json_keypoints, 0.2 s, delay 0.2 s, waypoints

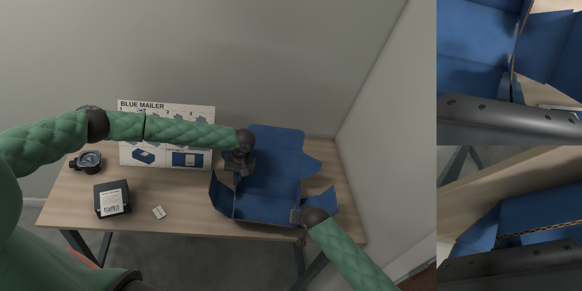R 705 -420 887, 52 13 -84, -23 97 1, 2. L 738 -154 919, -15 -4 -99, -23 97 -1, 2. Base. Camera 65 -263 1882, 64 19 -75, 35 -93 7
{"right": {"points": [642.2, -435.1, 988.8, 707.2, -430.8, 887.4, 702.1, -409.0, 887.5]}, "left": {"points": [756.5, -148.6, 1037.4, 735.8, -143.0, 918.8, 740.8, -164.5, 918.9]}, "base": [0.0, 0.0, 0.000]}

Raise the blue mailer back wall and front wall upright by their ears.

{"right": {"points": [693.6, -421.0, 987.6, 716.2, -426.2, 869.4, 711.8, -406.5, 869.4]}, "left": {"points": [738.7, -153.8, 1038.7, 730.5, -146.1, 918.8, 734.9, -165.6, 918.9]}, "base": [0.0, -0.2, -0.001]}
